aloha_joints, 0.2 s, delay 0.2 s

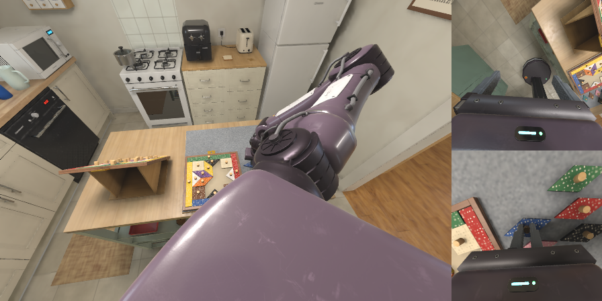R joints 46 105 -102 113 -30 -18 -24, 207 -518 36, 7 -16 -98, -91 -43 1, 13. L joints 147 27 -137 90 -78 48 137, 510 223 452, 0 0 -100, 0 -100 0, 110. Torso joints 914. Base. Head -57 52. Camera 95 -65 718, 33 -51 -79, -84 -54 0
[2.561, 0.472, -2.390, 1.564, -1.363, 0.841, 2.384, 1.00, 0.795, 1.829, -1.782, 1.979, -0.530, -0.323, -0.413, 0.11, 0.914, 0.000, 0.000, 0.000, -0.995, 0.913]

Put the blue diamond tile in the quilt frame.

[2.561, 0.473, -2.389, 1.564, -1.363, 0.841, 2.384, 1.00, 0.798, 1.851, -1.768, 1.998, -0.548, -0.320, -0.412, 0.07, 0.914, 0.000, 0.000, 0.000, -0.995, 0.913]
